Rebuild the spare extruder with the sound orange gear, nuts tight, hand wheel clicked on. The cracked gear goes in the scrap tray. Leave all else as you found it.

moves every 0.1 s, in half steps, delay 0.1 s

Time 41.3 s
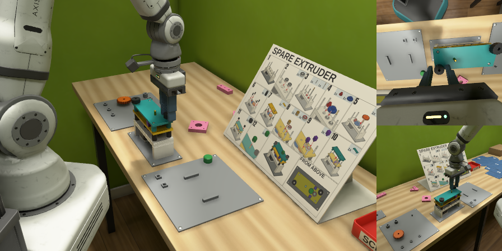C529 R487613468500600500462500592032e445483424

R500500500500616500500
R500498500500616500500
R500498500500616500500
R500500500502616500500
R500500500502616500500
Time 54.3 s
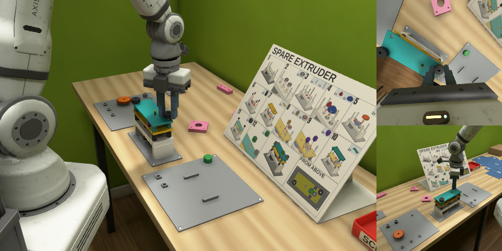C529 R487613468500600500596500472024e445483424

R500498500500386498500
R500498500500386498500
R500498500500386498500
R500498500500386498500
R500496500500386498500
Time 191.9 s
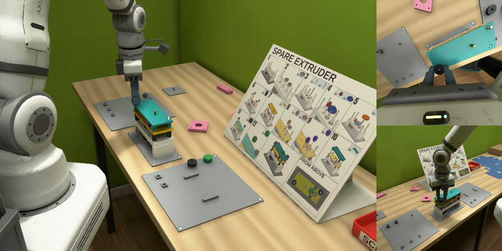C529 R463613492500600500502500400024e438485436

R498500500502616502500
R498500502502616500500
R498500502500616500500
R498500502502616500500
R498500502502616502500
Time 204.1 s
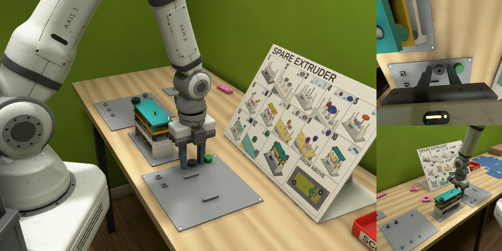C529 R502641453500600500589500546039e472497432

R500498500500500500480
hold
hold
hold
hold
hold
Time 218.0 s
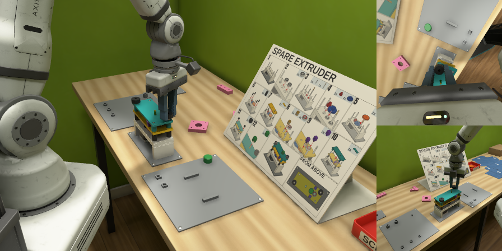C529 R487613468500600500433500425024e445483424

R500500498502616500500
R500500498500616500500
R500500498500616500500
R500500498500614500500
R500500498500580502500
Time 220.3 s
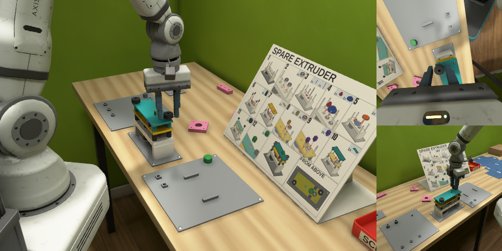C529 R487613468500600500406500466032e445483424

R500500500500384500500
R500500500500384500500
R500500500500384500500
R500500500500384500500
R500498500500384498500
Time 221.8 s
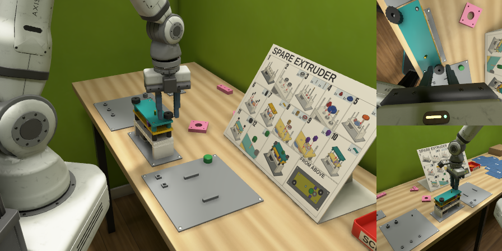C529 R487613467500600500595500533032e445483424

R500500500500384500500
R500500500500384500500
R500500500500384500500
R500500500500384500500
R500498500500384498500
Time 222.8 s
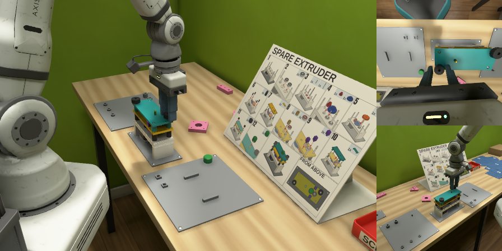C529 R487613468500600500446500584032e445483424

hold
R500500500
hold
hold
hold
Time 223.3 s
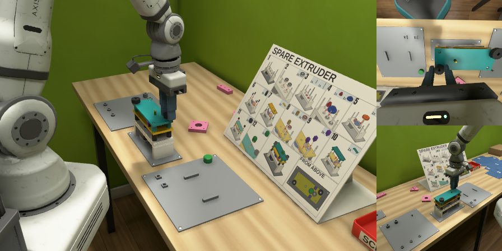C529 R487613468500600500446500584024e445483424

R500500500500502500494
R500500500500536500500
R500500500500582500500
R500500500500610500500
R500500500500616500500
R500500500500616502500
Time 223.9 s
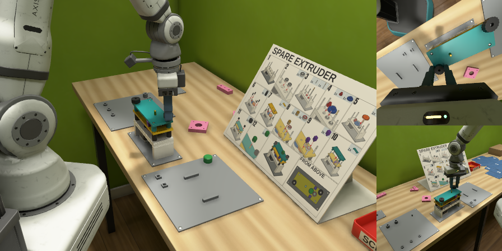C529 R487613468500600500501500600024e445483424

R500500500502616502500
R500500500502616500500
R500500500500616500500
R500500500500616500500
R500500500500616500500
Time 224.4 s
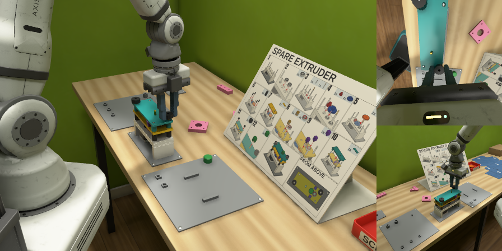C529 R487613468500600500587500549024e445483424

R500500500502616502500
R500500500502616502500
R500500500500616500500
R500500500500616500500
R500500500500618500500
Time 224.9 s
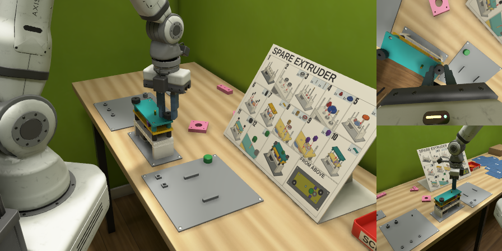C529 R487613468500600500587500450024e445483424

R500500500502618502500
R500500500502616502500
R500500500502616500500
R500500500500616500500
R500500500502616502500
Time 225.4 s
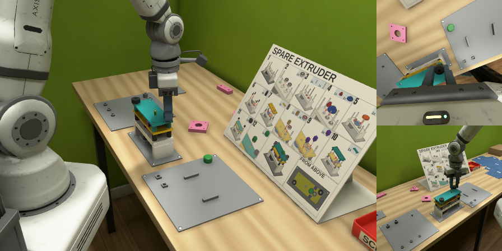C529 R487613468500600500500500400024e445483424

R500500500502616502500
R500500500500616500500
R500500500500616500500
R500500500500616500500
R500500498502616500500
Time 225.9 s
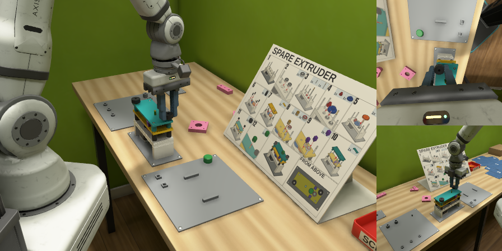C529 R487613468500600500413500450024e445483424

R500500498502616500500
R500500498500618500500
R500500498500614500500
R500500498500578500500
R500500498500534500500
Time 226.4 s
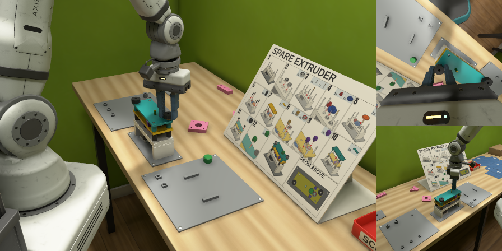C529 R487613468500600500412500547024e445483424

hold
hold
R500500500500500502510
R500500500500500502508
hold
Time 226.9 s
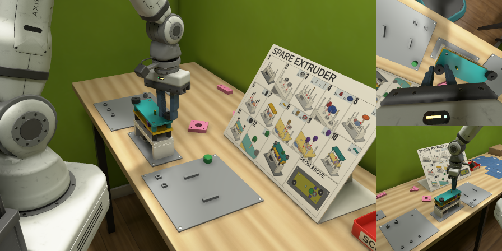C529 R487613468500600500416500554030e445483424

hold
R500500500500496500500
R500500500500462498500
R500500500500418498500
R500500500500390500500
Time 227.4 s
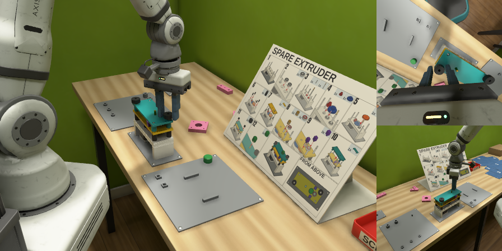C529 R487613468500600500407500537032e446483424

R500500498498384500500
R500500500498384500500
R500498500500384500500
R500500500500384500500
R500500500500384498500
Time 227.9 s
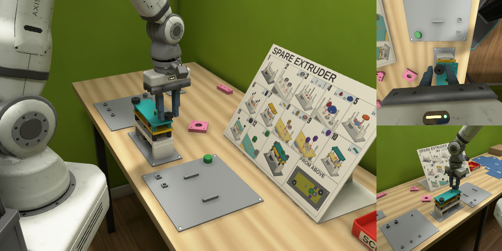C529 R487613468500600500421500439032e446483424

R500500500500384498500
R500498500500384500500
R500500498500384500500
R500500500498384500500
R500500500498384500500
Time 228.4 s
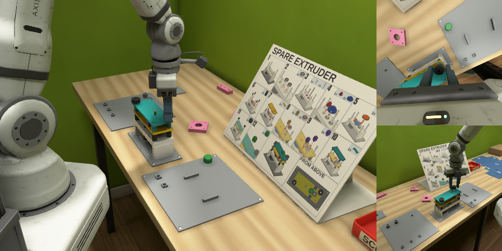C529 R487613467500600501513501401032e445483424

R500500500500384500500
R500500500500384500500
R500498500500384498500
R500500500500384498500
R500500500500384500500
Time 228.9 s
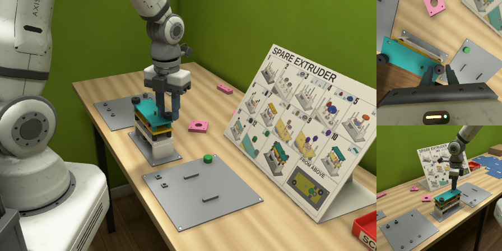C529 R487613468500600500592500461032e446483424

R500500500498384500500
R500500500498384498500
R500500500500384498500
R500498500500384500500
R500498500500384500500
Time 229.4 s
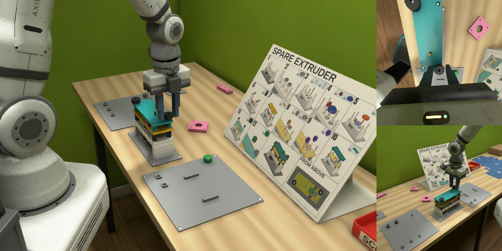C529 R487613468500600500580500560032e446483424

R500500500500384500500
R500500500500384498500
R500500500500384498500
R500500500500384500500
R500500500498386500500
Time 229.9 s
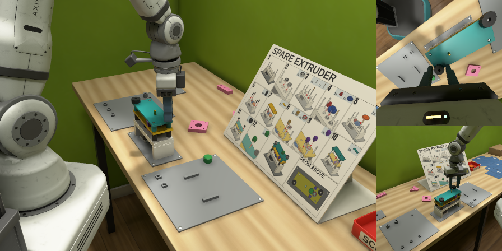C529 R487613468500600500489500599032e445483424

R500500500500420500500
R500500500500466500500
hold
R500500500500500500487
hold
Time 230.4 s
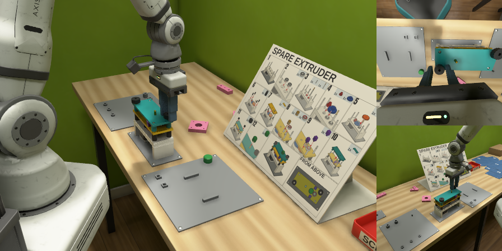C529 R487613468500600500446500584032e446483424

hold
hold
R500498500500504500500
R500498500500538500500
R500498500500582500494
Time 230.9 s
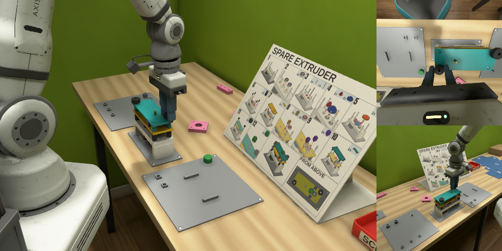C529 R487613468500600500448500586025e446483424

R500500500500608500500
R500500500500614500500
R500500500500616500500
R500500500502616500500
R500500500502616500500
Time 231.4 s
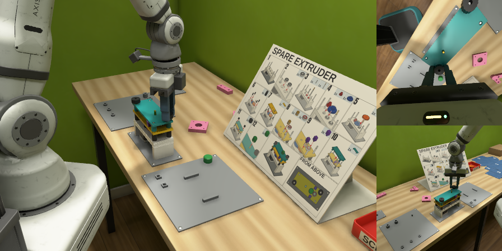C529 R487613468500600500541500591024e446483424

R500498500502616500500
R500498500502616500500
R500500500502618500500
R500500500502618502500
R500500500500616502500
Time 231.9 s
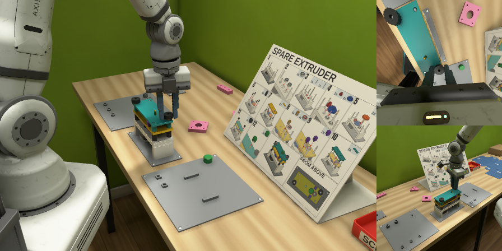C529 R487613468500600500600500510024e446483424

R500500500500616502500
R500498500500616500500
R500498500502616500500
R500500500502616500500
R500500500502616502500
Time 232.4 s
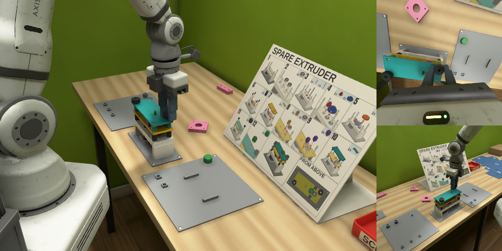C529 R487613468500600500559500419024e446483424

R500500500502616502500
R500500500502618502500
R500500500500618500500
R500500500500616500500
R500500500502616500500
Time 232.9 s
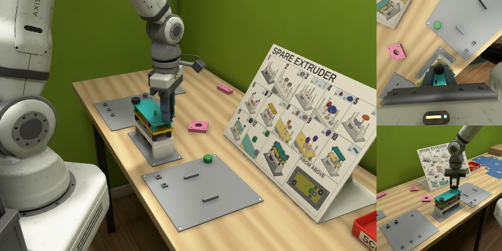C529 R487613468500600500459500409024e446483425

R500500500502616500500
R500500500502616500500
R500500500502616500500
R500498500502616500500
R500500500500616500500
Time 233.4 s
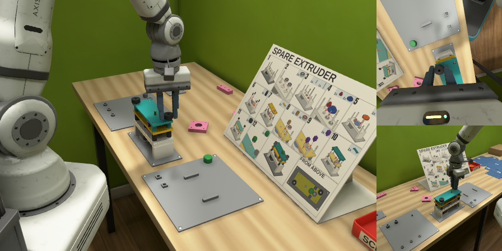C529 R487614468500600500401500489024e446483424

R500500500500614500500
R500498500500580500500
hold
hold
R500498500502500500500
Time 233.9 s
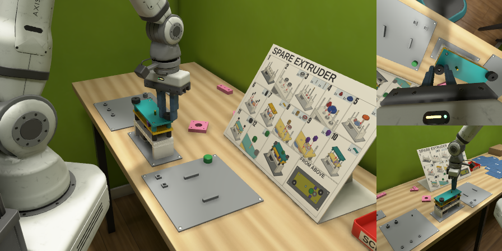C529 R487614468500600500415501553024e446483425

hold
hold
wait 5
R500496500500500500510
R500496500500500500508
hold
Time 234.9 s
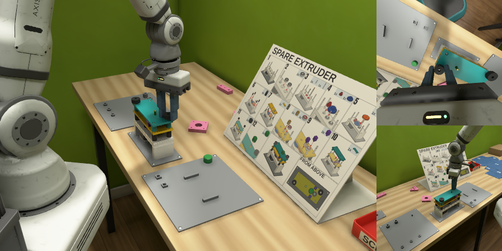C529 R487613468501600500415500553030e445483424

R500500498
R500502498500484500500
R500500500500440500500
R500500500498402500500
R500500500498386500500
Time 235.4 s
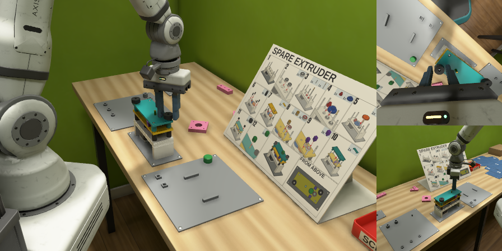C529 R487613468500600500404500528032e445483424

R500500500500384500500
R500500500500384500500
R500500500500384500500
R500500500500384500500
R500498500500384498500
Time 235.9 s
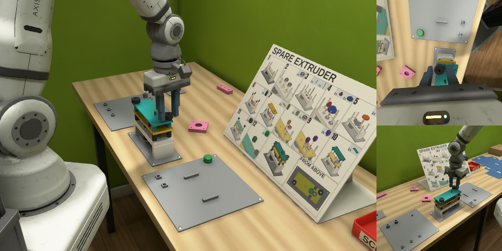C529 R487613468500600500427500431032e446483424

R500498500500384498500
R500500500498384500500
R500500500498384500500
R500500500500384500500
R498500500500384500500
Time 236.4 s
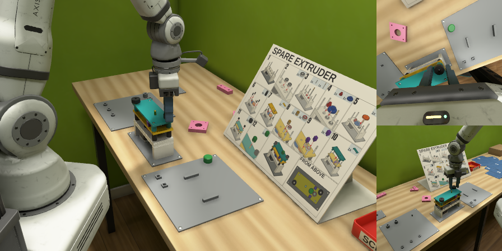C529 R487613468500600500523500403032e446483424

R500500500500384498500
R500500500500384498500
R500498498500384500500
R500500498498384500500
R502500500498384498500
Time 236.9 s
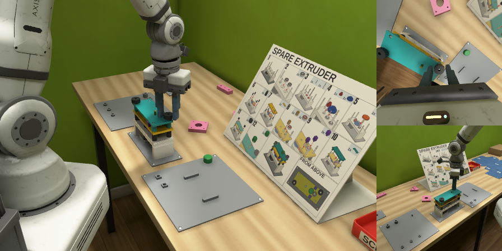C529 R487613467500600500596501470032e445483424

R500500502500382498500
R500498500500384500500
R500500500500384500500
R500500500500384500500
R500500500500384498500
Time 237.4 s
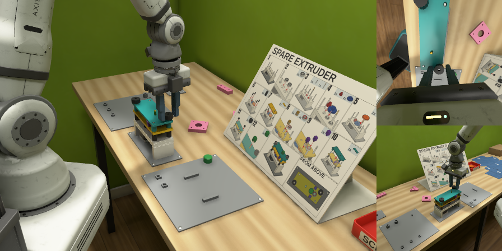C529 R487613468500600500573500568032e446483424

R500500500500384498500
R500500500500384498500
R500500500498384500500
R500498500498384500500
R500500500500400500500
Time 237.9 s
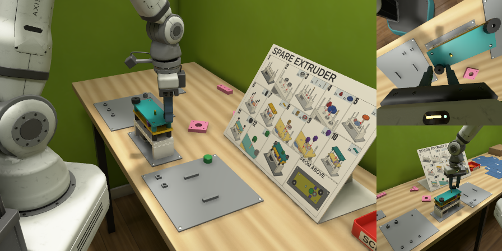C529 R487613468500600500478500598032e446483424

R500500500500444500500
R500500498500482500500
hold
R500500500500500500468
hold
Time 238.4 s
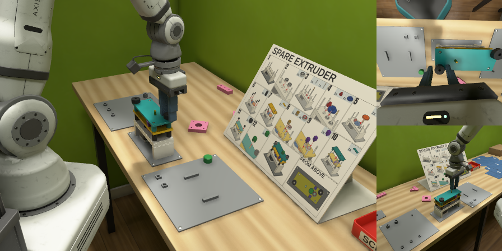C529 R487613467500600500445500584032e446483424

hold
hold
hold
hold
R500498500500516500500
R500498500500552500500
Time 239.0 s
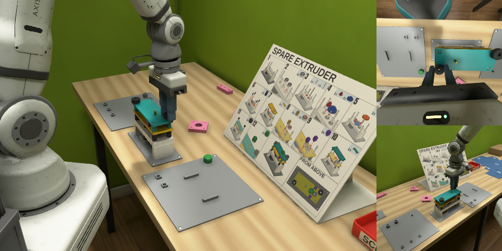C529 R487613468500600500446500584024e446483424

R500498500502584500500
R500498500502598500500
R500498500502600500500
R500498500502600500500
R500498500502600500500
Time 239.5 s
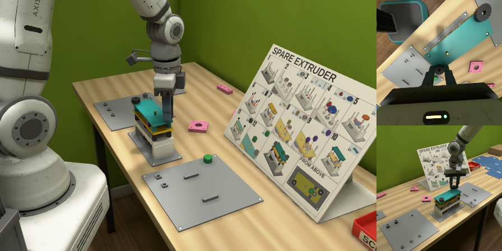C529 R487613468500600500520500598024e446483424

R500498500502600500500
R500498500502600500500
R500498500502600500500
R500498500502600500500
R500498500502600500500
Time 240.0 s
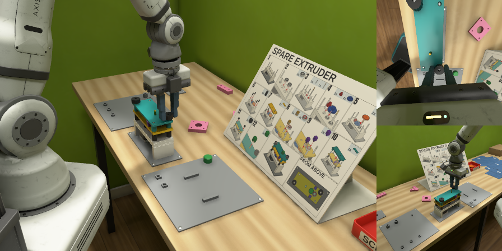C529 R487613468500600499589500545024e446483425

R500498500502600500500
R500498500502600500500
R500498500500598500500
R500498500500590500500
R500498500500582500500
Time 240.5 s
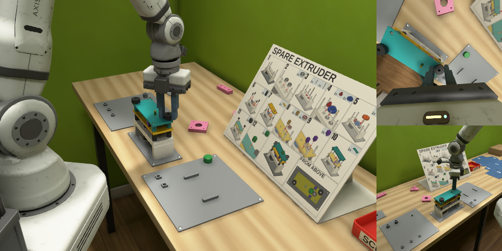C529 R487613468500600500592500460024e446483424

R500498500502570500500
R500498500502552500500
R500498500500528500500
hold
hold
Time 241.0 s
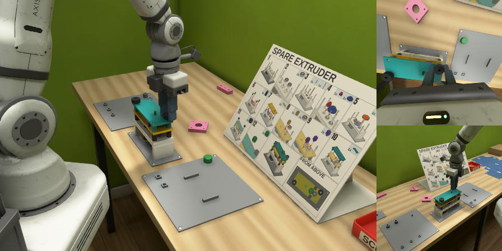C529 R487613468500600500565500424024e446483424

R500498500500524500500
R500498500500542500500
R500500500500534500500
hold
hold
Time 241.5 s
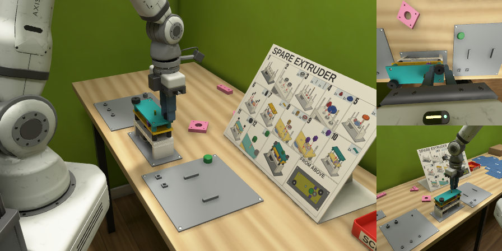C529 R487613468500600500549500413024e446483424

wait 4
R500502498
hold
hold
R500502498500516502500
R500502498500530502500
R500502498500538500500
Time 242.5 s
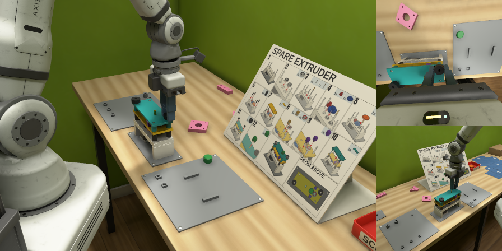C529 R487613468500600500543500410024e446483424

R500502498500536500500
R500502498500526500500
hold
hold
hold
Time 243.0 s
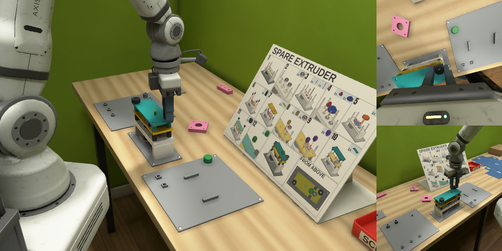C529 R487613468500600500525500403024e446483424

R500500500500500500500
hold
hold
hold
R500500500500500500515
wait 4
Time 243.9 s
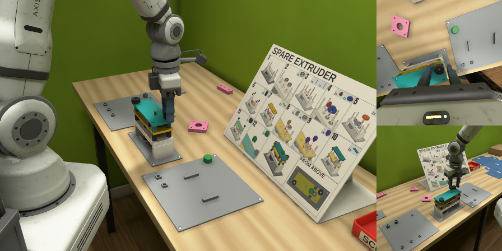C529 R487613468500600500525500403039e446483424

hold
R500492500
R500478498
R504466498500494500500
R512468494500480500500
R520478493500468500500
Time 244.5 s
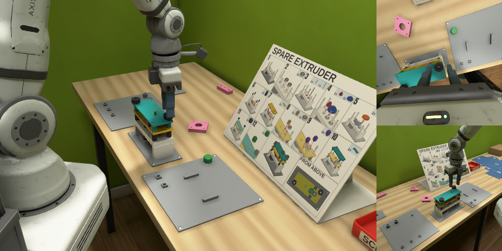C529 R487609467500600500528500404039e444482422

R526492489500462500500
R530498489500462500500
R532500489500462500500
R532500489500462500500
R533500487500462498500
